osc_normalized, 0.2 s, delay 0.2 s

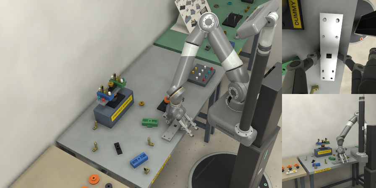R 324 227 24, 0 0 -100, -98 -18 0, 51, tips 0 -38 176, 30 123 159, 0 36 178, -30 123 158. Base. Camera -455 1213 1494, 53 -49 -69, -72 -69 -6

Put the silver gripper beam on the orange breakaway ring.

[0.002, 0.001, 0.023, 0.000, 0.000, 0.000, 0.55, 0.000, 0.007, -0.002, 0.000, -0.033, 0.025, 0.000, -0.009, -0.005, 0.000, -0.034, 0.024, 0.000, 0.000, 0.000]
